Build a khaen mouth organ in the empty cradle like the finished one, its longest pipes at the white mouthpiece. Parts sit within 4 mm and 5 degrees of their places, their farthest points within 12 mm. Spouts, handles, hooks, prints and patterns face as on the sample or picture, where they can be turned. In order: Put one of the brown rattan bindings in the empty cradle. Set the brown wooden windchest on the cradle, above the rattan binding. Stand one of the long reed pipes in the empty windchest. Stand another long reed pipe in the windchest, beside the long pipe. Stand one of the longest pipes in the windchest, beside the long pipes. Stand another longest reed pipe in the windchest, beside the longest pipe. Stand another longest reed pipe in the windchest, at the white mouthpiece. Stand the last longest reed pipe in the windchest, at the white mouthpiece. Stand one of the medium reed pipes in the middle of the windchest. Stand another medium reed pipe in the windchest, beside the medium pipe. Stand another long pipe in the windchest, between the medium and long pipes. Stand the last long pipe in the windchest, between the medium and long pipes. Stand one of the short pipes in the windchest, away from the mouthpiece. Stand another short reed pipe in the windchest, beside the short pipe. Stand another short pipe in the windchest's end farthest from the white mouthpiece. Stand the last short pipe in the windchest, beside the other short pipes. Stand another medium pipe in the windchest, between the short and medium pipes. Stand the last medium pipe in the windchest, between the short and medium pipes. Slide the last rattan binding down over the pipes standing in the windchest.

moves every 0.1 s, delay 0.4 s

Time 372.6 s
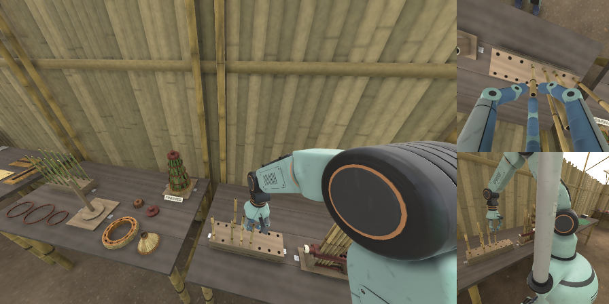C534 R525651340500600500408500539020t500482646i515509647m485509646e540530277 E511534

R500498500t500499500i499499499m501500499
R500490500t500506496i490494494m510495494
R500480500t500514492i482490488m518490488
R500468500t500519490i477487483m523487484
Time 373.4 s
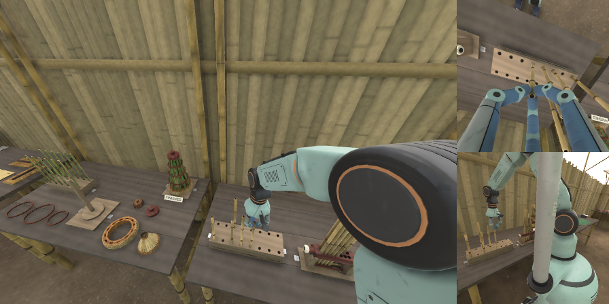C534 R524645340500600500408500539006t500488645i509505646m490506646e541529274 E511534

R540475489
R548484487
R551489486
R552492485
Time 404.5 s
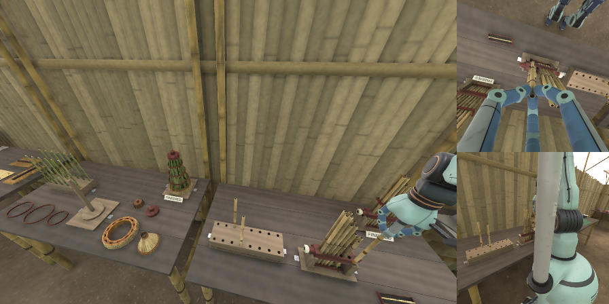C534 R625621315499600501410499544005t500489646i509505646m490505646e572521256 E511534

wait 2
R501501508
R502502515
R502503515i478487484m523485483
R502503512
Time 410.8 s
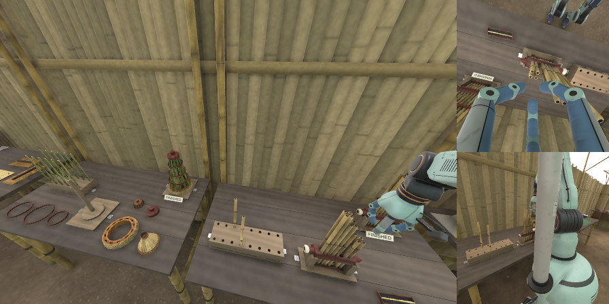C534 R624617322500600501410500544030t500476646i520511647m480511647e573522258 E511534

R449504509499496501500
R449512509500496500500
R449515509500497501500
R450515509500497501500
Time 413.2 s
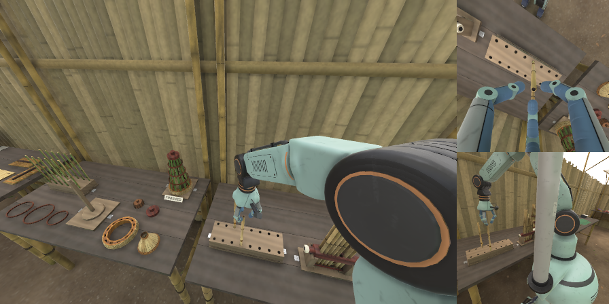C534 R513635342501600500402501519032t500476646i521512647m479512647e537527272 E511534

R500505500t500504500i495497499m505497499
R500510501
R500511501t500504500i495497500m505497500
R500509500t500504500i496498500m504498500
R500506499t500504500i496498500m504498500
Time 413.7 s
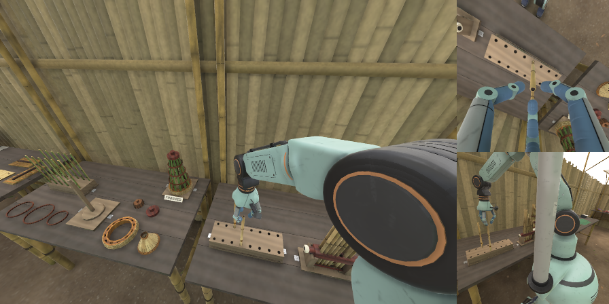C534 R513636342500600500402500519030t500477646i520511647m480511647e537527272 E511534

Rt500504500i496498500m505498500
R500500500t500504500i496498500m504498500
Rt500504500i496498500m504498500
Rt500504500i496497500m504497500
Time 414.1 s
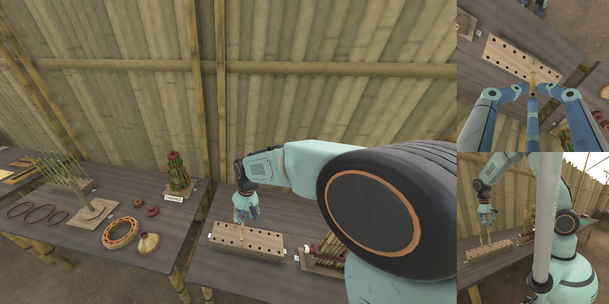C534 R513640342500600500402500519019t500482646i515508647m485508647e537528274 E511534

R500499500i498498500m502498500
R500491500t500506497i491495495m509495495
R500482500t500513492i482490487m518490487
R500470500t500519489i476487482m524487482
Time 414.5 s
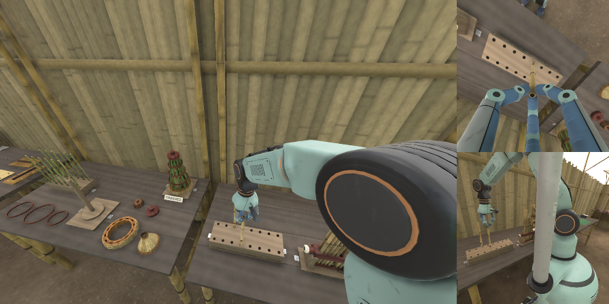C534 R513640342500600500402500519009t500486647i511506647m489506647e537529274 E511534

R501462500t500518489i478487483m522487483
R506463498t500517490
R513471496
R525481493500498500500
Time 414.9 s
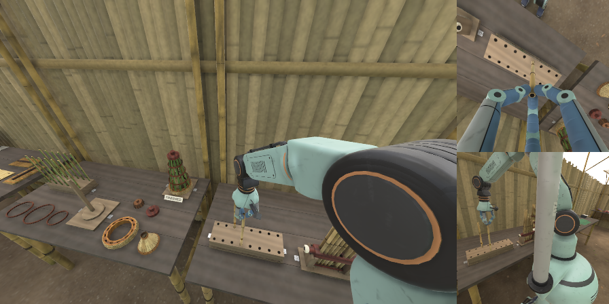C534 R513633342500600500402500519006t500488646i509505646m491505646e538526271 E511534

R537489490500497500500
R545491488500497500500
R550491487500497500500
R552491486500497500500
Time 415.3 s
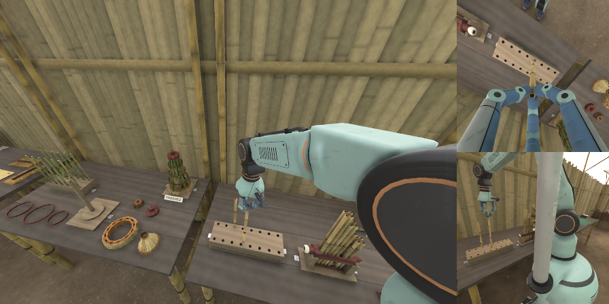C534 R519620340500600500402500518005t500488646i509505646m491505646e542522263 E511534

R551491486499497500500
R551491486499497499500
R551491487500497499500
R550491487500498499500
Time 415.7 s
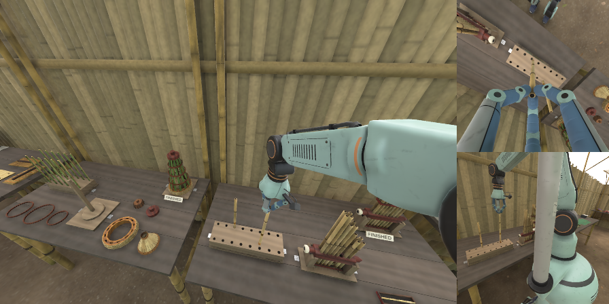C534 R537616336499600501401499514005t500488646i509505646m491505646e547519257 E511534

R551491486500498499500
R551492486500497499500
R551495486499497499500
R551498487499497499500
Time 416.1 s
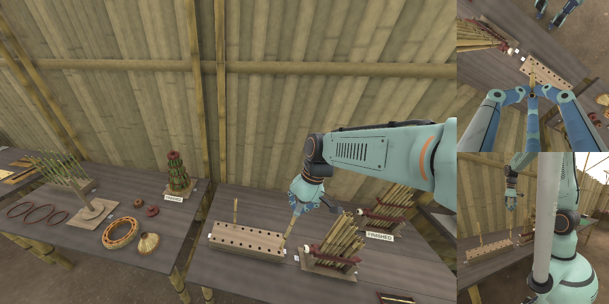C534 R562612329499600500400499509005t500488646i509505646m491505646e553516248 E511534

R552499487500497499500
R551500487500497500500
R552501488500497500500
R548501492500497499500
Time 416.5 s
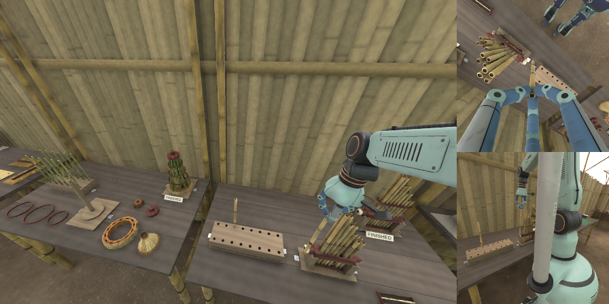C534 R585609322499600500400499505005t500488646i509505646m491505646e557515246 E511534

R543501495
R532501498500498499500
R521502500
R510502501
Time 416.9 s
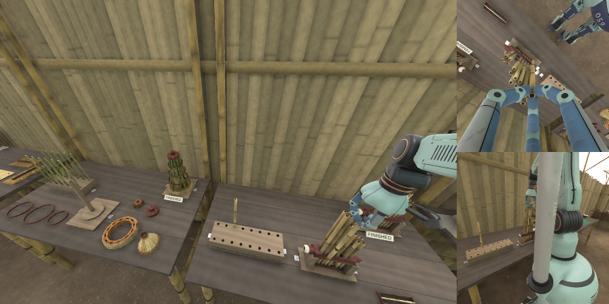C534 R604609318498600501400498501005t500488646i509505646m491505646e561516248 E511534

R503501501
hold
hold
hold
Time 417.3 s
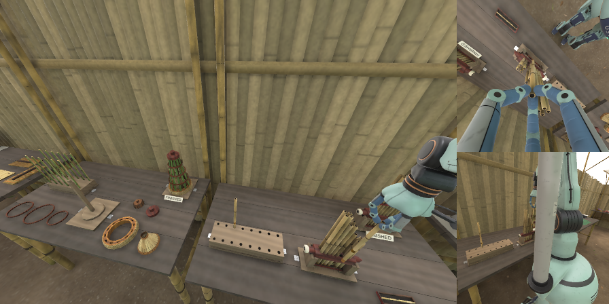C534 R617610317499600500400499498005t500488646i509505646m491505646e567518251 E511534

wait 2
R500500507499500499500
R501500514
R502500520500500499500
R503501521500500499500
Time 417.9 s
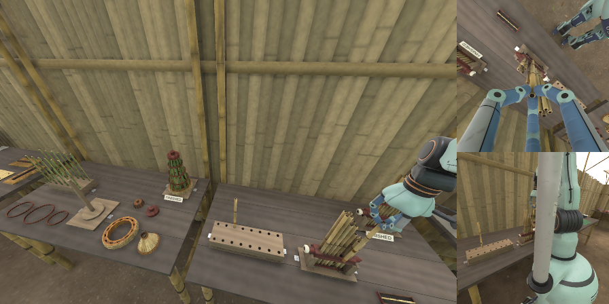C534 R617610317499600500400499498005t500488646i509505646m491505646e567518252 E511534

R502502517500500499500
R501503511i478488484m521487484
R501505505
R500507501
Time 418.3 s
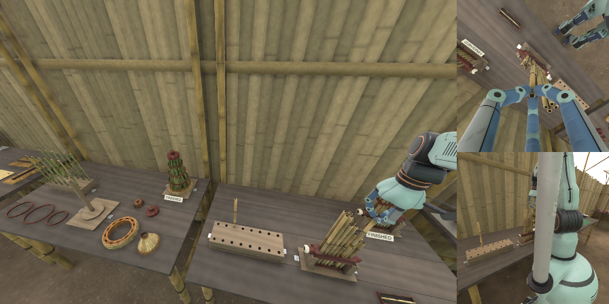C534 R618610324501600499400501498005t500488646i509505646m491505646e569521257 E511534

R500508500
R500507500
R500505500
hold
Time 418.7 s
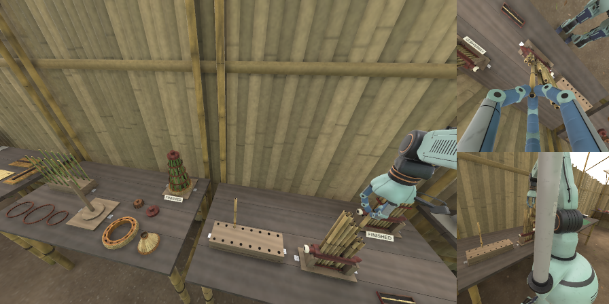C534 R618612327501600499400501498005t500488646i509505646m491505646e571522259 E511534

hold
hold
R500511500
R501523500
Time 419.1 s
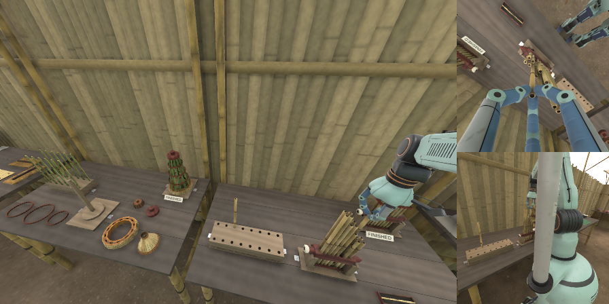C534 R618614327501600500400501498005t500488646i509505646m491505646e571522260 E511534

R501533500
R501538500
R500536500
R500532500
R500524499
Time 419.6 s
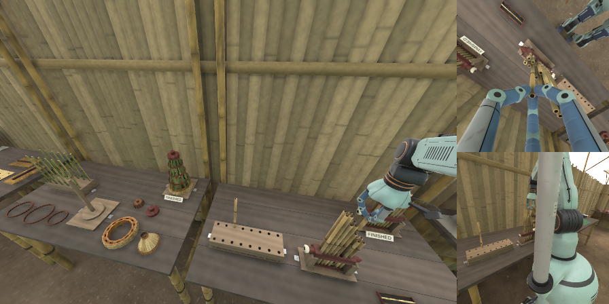C534 R619620328501600500400501498005t500488646i509505646m491505646e572524262 E511534

R500517499
R500509500
hold
hold
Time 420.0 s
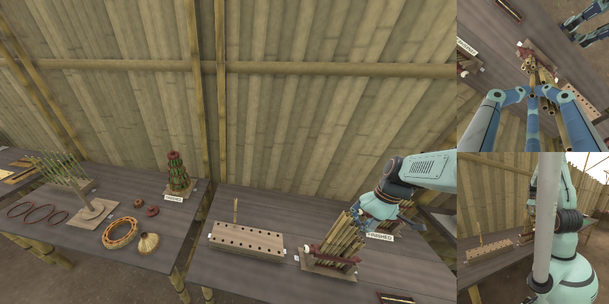C534 R619632328501600500400501498005t500488646i509505646m491505646e575526266 E511534

hold
R500500500t500509495i489493493m511493493
R500499500t500499500i499500500m501500500
Rt500498500i502501500m498501500
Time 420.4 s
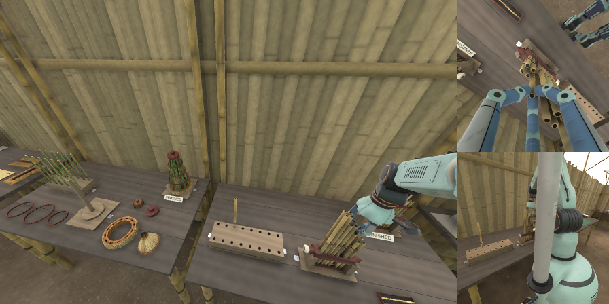C534 R619636327501600500400501498006t500488646i509505646m491505646e575527267 E511534

R500499500t500498500i502501500
R500495500
R500490500
R500489500
R500491500t500501500i502501500m498501500
R500495500t500500501
Ri502501500
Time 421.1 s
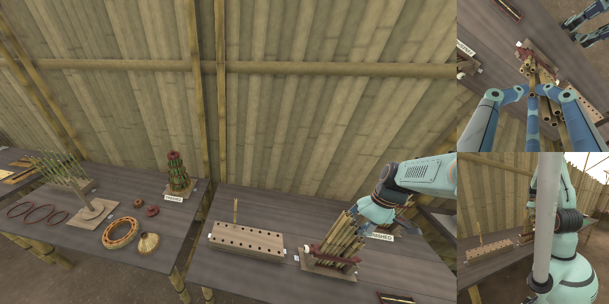C534 R619634327501600500400501498011t500485646i511506646m489506646e575527266 E511534

Rt500499500
Rt500499500m499501501
Rt500505500i496498501m503498501
R500501500t500505500
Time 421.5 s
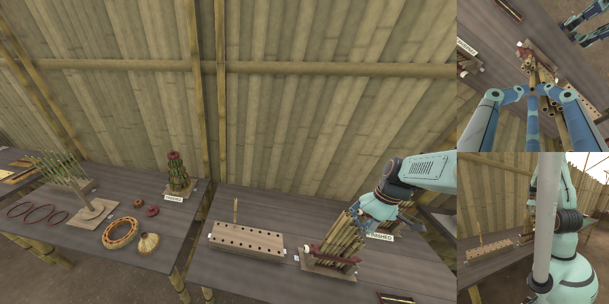C534 R619631327501600500400501498014t500485647i513507646m487507646e574526265 E511534

R500502500t500505500i496498500m505497500
R500502500t500505500i494497499m505497499
Rt500505500i495497499m505497499
R500504500t500505500i495497500m505497500
R500508500t500503498i497498498m503498498
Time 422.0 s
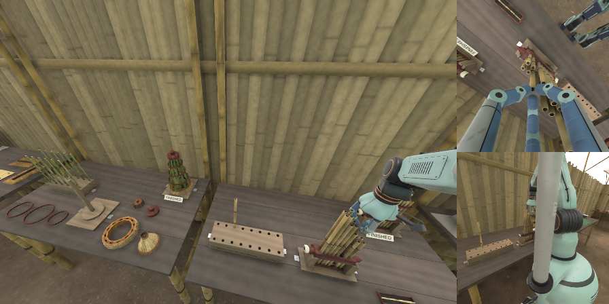C534 R619631327501600500400501498008t500489647i510506647m489506647e574526265 E511534

R500510500t500505498i494497497m506497497
R500511500t500507497i492495495m508495495
R500510500
R500510500t500506497
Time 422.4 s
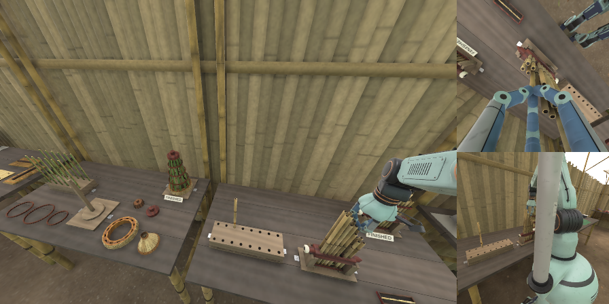C534 R619633328501600500400501498000t500493647i507504648m493504648e575527266 E511534

R500507500t500507496i491494495m509495495
Ri490493494m510494494
Rt500508495i489493493m511493493
Rt500509495i488492493m512493493
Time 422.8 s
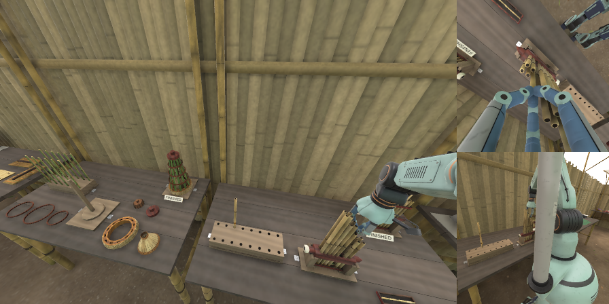C534 R619636327501600500400501498000t500494647i506505647m493504647e575527267 E511534

R500502500i488492492
R500493500t500503497i494496495m506496495
R500482500t500491500i506503499m495503499
R500467500t500486500i514508500m487508500
R499456500t500484501i514508501m486508501
R494453502
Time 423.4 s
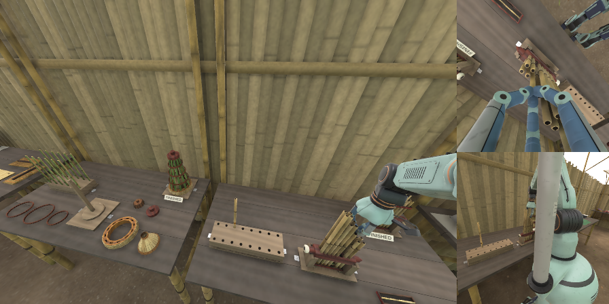C534 R619637327501600500400501498000t500494646i506504647m494504647e576528267 E511534

R488456504t500495500
R476470508
R463484512
R455498514500501501500
